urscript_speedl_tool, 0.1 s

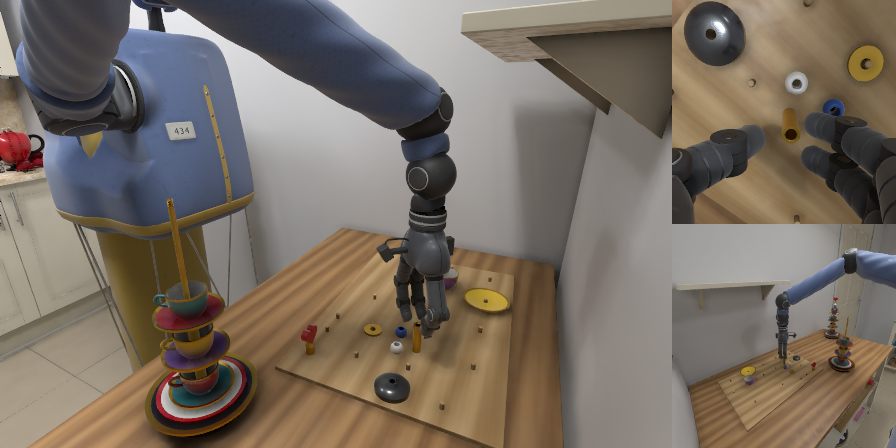R 147 389 558, 0 100 0, -22 0 98, 29, tips 0 -26 176, 15 25 178, -15 25 178. Base. Camera 475, 0 35 94, 100 1 0

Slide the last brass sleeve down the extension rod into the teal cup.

speedl(in_tool([0.003, 0.002, 0.039, 0.00, 0.00, 0.00]), a=5)
rq_move(206)
set_thumb([0.000, 0.000, 0.000])
set_index([0.000, 0.000, 0.000])
set_middle([0.000, 0.000, 0.000])
set_base([0.000, 0.000, 0.00])
